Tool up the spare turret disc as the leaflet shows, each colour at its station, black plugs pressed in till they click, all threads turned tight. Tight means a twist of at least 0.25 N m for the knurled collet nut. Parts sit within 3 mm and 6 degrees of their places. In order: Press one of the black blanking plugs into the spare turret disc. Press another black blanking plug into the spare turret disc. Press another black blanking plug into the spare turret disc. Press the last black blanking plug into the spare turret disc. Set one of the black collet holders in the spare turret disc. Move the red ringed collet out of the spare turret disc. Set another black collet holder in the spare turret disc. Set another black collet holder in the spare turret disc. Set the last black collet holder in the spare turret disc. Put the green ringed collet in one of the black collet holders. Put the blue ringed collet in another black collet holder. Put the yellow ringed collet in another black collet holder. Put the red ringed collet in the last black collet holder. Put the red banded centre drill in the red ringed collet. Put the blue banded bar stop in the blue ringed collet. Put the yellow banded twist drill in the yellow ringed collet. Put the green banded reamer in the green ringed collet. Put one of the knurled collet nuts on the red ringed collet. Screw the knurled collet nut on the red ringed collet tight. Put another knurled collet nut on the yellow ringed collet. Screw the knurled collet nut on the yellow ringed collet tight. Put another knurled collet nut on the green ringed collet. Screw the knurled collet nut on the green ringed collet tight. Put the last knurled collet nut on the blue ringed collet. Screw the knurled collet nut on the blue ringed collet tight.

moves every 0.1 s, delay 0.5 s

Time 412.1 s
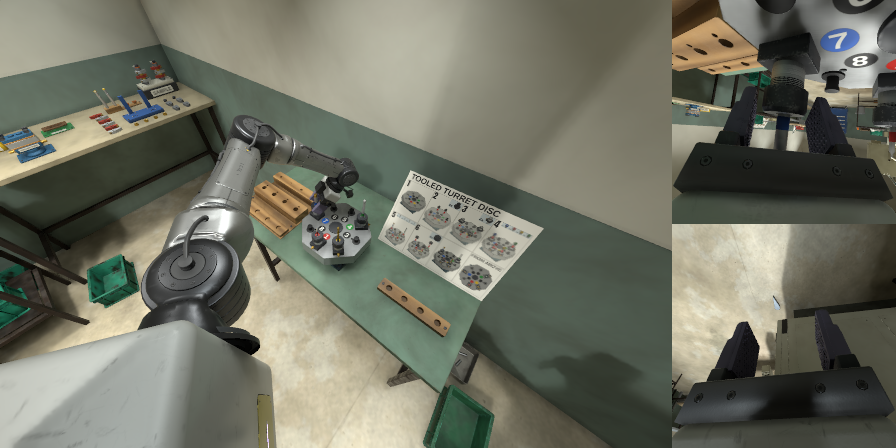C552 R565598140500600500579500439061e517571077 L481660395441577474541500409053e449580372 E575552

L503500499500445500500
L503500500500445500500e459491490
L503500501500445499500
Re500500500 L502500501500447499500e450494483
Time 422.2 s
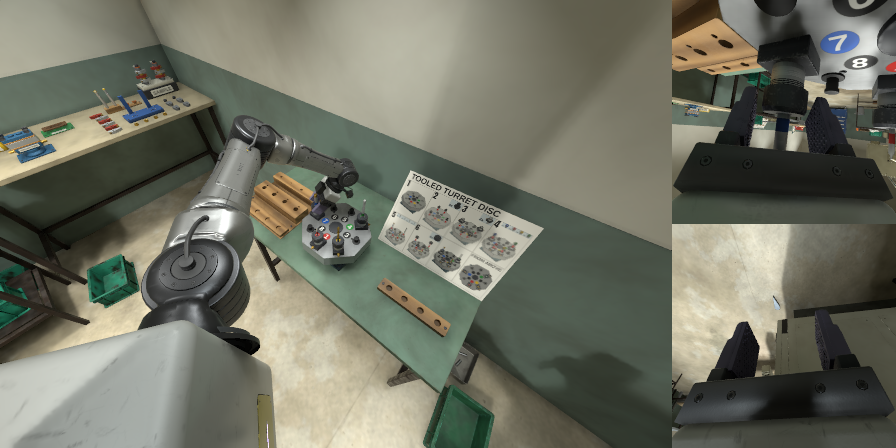C552 R565598140500600500579500439061e517571077 L481661395441577474541500409053e449580373 E575552

L503500500500445499500
L503500500500445500500
L503500500500446500500e452494486
L503500501500448499500
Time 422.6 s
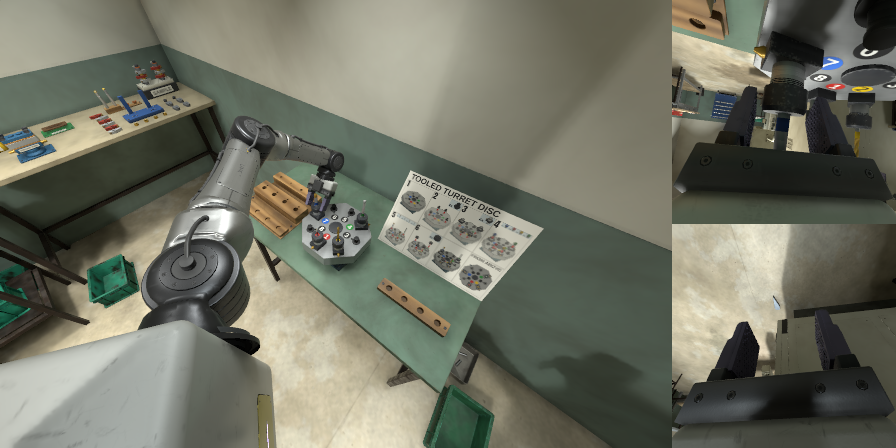C552 R565598140500600500579500439061e517571077 L482661394479577439595500468053e445580372 E575552

L502500501500452499500
Re500499500 L502499500500462499500e465494484
L502499500500472499460
L501500500500483499460
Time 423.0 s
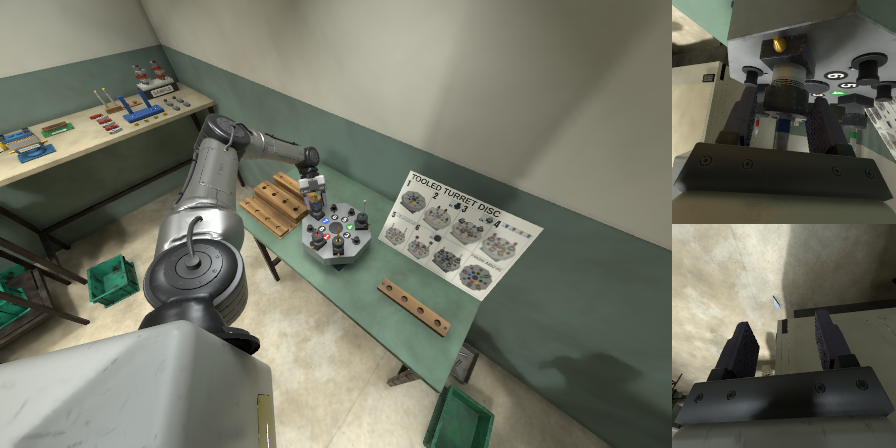C552 R565598140500600500579500439061e517572077 L483661395530577444588501548053e428577368 E575552

L500500500500492500460
hold
L501500500500500500460
L501500499500500500490
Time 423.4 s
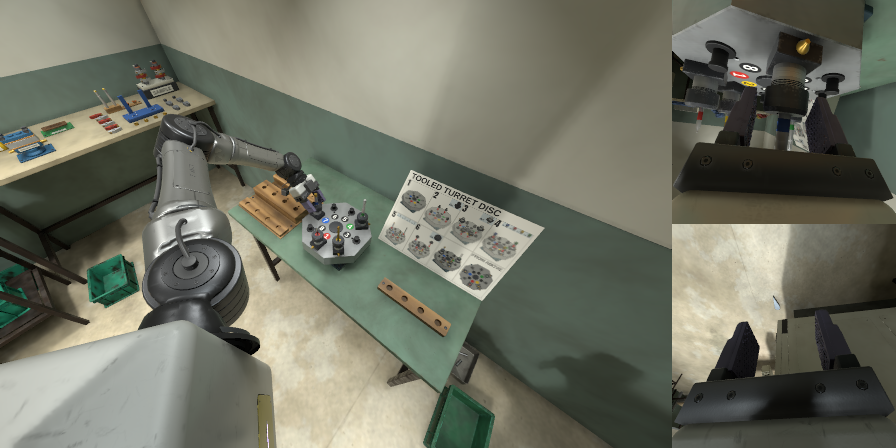C551 R564596142500600500580500439061e516570078 L482659396557577471545500589053e411573363 E575552

L500500499500500500490
L500500499500501500490
hold
hold
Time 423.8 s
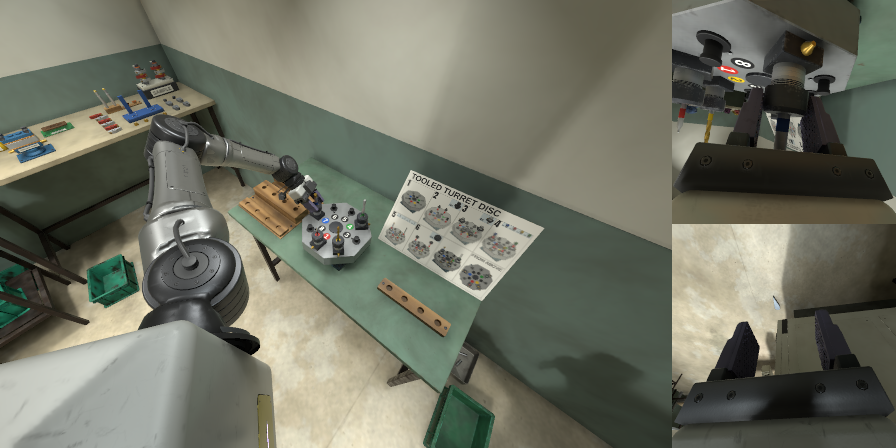C551 R564596142500600500580500439061e516570078 L482659397559577475538500592041e409573362 E575552

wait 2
L500500499500509500500
L500500498500519500500
L500500498500529500500
L499500497500538500500
L498500497500547499500
